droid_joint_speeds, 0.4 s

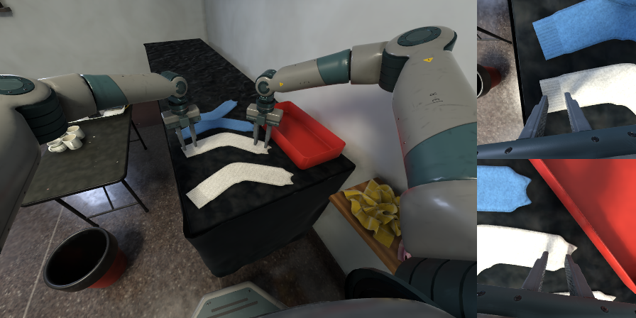R joints 108 36 -123 90 -74 68 -94, 663 -258 32, 0 0 -100, -62 -78 0, 36. L joints 98 10 -110 66 105 -77 67, 725 45 34, 0 0 -100, 25 -97 0, 36. Torso joints 547. Base. Head -14 46. Camera 135 -21 524, 67 -17 -72, -25 -97 0

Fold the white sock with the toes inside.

[-0.05, -0.01, 0.00, -0.03, -0.02, -0.03, -0.01, 0.72, -0.04, -0.01, 0.00, -0.03, -0.02, 0.02, -0.01, 0.72, 0.000, 0.000, 0.000, 0.000, 0.00, 0.00]
